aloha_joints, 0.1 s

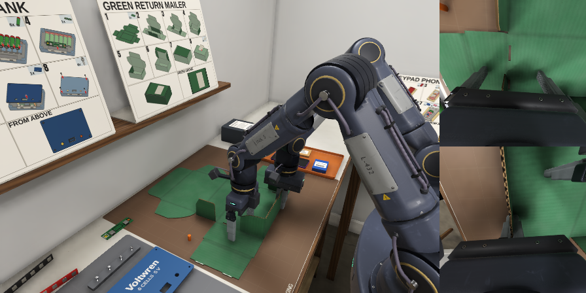R joints -10 43 19 107 -44 49 -34, 412 -42 18, 1 1 -100, 100 6 1, 3. L joints -29 45 -20 97 -8 45 20, 477 102 18, 0 0 -100, 1 -100 0, 110. Torso joints 450. Base. Camera 192 696 593, 46 -77 -45, -86 -52 0
[-0.500, 0.789, -0.350, 1.695, -0.133, 0.780, 0.351, 1.00, -0.176, 0.759, 0.337, 1.874, -0.761, 0.849, -0.587, 0.02, 0.450, 0.000, 0.000, 0.000]

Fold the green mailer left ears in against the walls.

[-0.441, 0.775, -0.296, 1.608, -0.178, 0.871, 0.167, 1.00, -0.175, 0.789, 0.323, 1.872, -0.775, 0.828, -0.580, 0.00, 0.449, 0.000, 0.000, 0.000]
